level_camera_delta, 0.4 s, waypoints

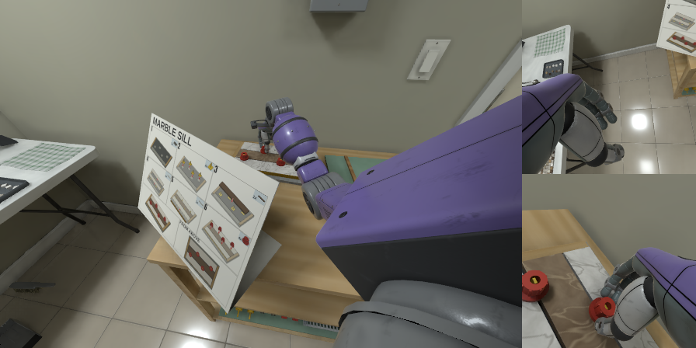R 16 409 633, 2 100 0, -26 0 96, 28, tips 15 26 124, 24 69 125, 6 68 125, -10 41 58. L -537 23 1, 14 91 -40, 30 -42 -86, 30, tips 15 -24 125, 23 -69 125, 6 -69 125, -10 -40 66. Base. Head -49 41. Camera 458, 0 66 75, 100 0 0

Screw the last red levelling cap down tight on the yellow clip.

R500499501499404501506t500497500i500503500m501504501r500500506 L500500500500500500499t500500500m500500501r500500500 B500500500 E501500
